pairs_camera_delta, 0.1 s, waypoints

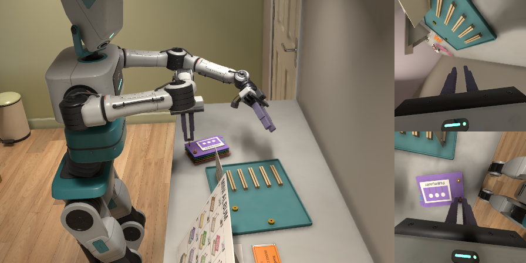R -34 23 1731, 6 87 48, -99 12 -10, 14. L 266 -18 1592, 33 74 -59, 62 29 72, 22. Base. Camera 1761, -6 -87 -49

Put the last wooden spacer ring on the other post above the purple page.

R: position x=+1 y=+10 z=+7 grip=-14 | L: position x=+0 y=+0 z=+1 rotation rx=-0.1 ry=-0.1 rz=+0.1 | base forward=+0 left=+0 turn_left=+0.0
